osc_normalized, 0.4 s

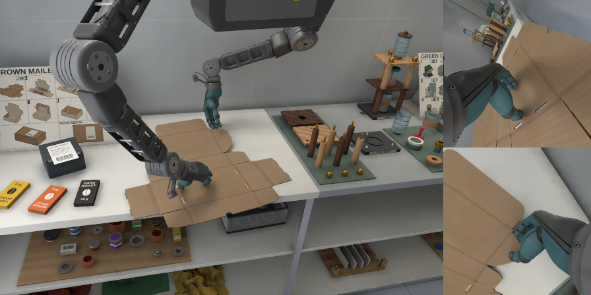R 273 -10 64, -78 -4 -63, 63 3 -78, 37, tips 15 21 124, 21 74 126, 4 73 125, -12 73 122. L -13 175 14, 46 -5 -89, -3 100 -7, 58, tips 6 -12 123, 17 -86 124, 4 -84 125, -12 -85 122. Base. Camera -872 456 762, 77 -33 -55, -37 -93 5

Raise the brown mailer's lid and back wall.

[0.024, -0.065, 0.013, 0.458, 0.245, 0.314, 0.33, 0.000, 0.000, 0.000, 0.000, 0.000, 0.000, 0.000, 0.000, 0.000, 0.000, 0.000, 0.000, 0.000, 0.000, 0.000, 0.000, 0.000, 0.000, -0.22, 0.000, 0.000, 0.000, 0.000, 0.000, 0.000, 0.000, 0.000, 0.000, 0.000, 0.000, 0.000, 0.000, 0.000, 0.000]
